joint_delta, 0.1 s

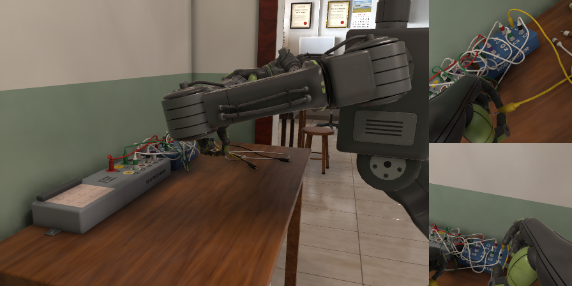R joints 87 83 -87 131 58 -27 69, 456 -197 210, 28 59 -76, 92 6 38, 22, tips 16 21 107, 17 72 108, 6 43 75, -10 40 66, -22 39 60. L joints 75 22 -86 113 44 -85 93, 440 -25 53, -8 -16 -98, -100 2 7, 1, tips 18 -35 106, 20 -56 108, 6 -45 62, -10 -43 56, -22 -42 50. Torso joints 333. Base. Camera 33 881 333, 40 -89 -23, -91 -41 1

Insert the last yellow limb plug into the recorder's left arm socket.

R500418478522322438682501t500500500i500500500m499501500r500500501l500499499 L498566570462646612365499t501491496i501508495m500501501r500500500l501501501 B500500500
